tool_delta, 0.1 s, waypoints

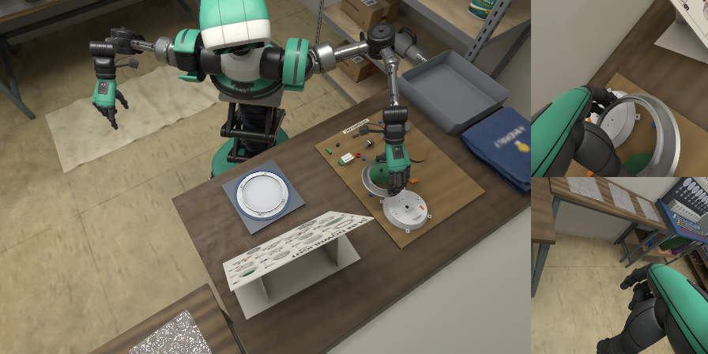R -540 857 752, 0 100 0, -17 0 -99, 55, tips 15 -1 125, 15 94 125, 6 43 74, -10 40 66, -22 39 60. L 383 966 553, 0 100 0, -19 0 98, 96, tips 15 19 119, 21 -110 122, 4 -110 123, -12 -105 121, -28 -102 103. Base. Camera 1870, -3 87 50, 100 3 0

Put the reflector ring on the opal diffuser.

R501501500501502501499t500500500i500500501m500500500r500500500l500500500 L582513499500501523500t500496501i500506502m500503500r500501500 B500500499
